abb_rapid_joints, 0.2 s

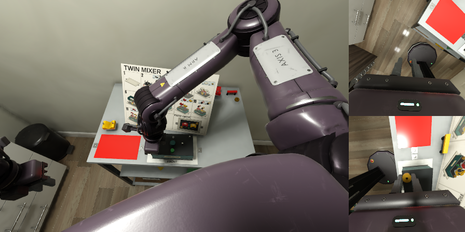R joints 98 22 -120 117 -57 -9 117, 359 -41 100, 5 9 -99, 90 -44 1, 24. L joints 118 76 -124 131 -81 1 -36, 341 302 192, 0 0 -100, 1 -100 0, 24. Torso joints 838. Base. Head -24 57. Camera 119 -26 686, 50 -22 -84, -40 -92 0
T_ROB_R: MoveAbsJ [97.9,21.8,-120.5,117.1,-56.9,-8.8,117.3], vmax, fine, tool0;
T_ROB_R: g_MoveTo 23.6;
T_ROB_L: MoveAbsJ [118.4,76.4,-123.7,131.5,-81.4,0.7,-36.3], vmax, fine, tool0;
T_ROB_L: g_MoveTo 24.3;
Set_torso [837.9];
Set_base [0.0,0.0,0.0];
Set_head [-23.8,56.9];

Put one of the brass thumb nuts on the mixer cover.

T_ROB_R: MoveAbsJ [97.0,22.6,-121.0,116.7,-55.7,-9.3,115.9], vmax, fine, tool0;
T_ROB_R: g_MoveTo 0.3;
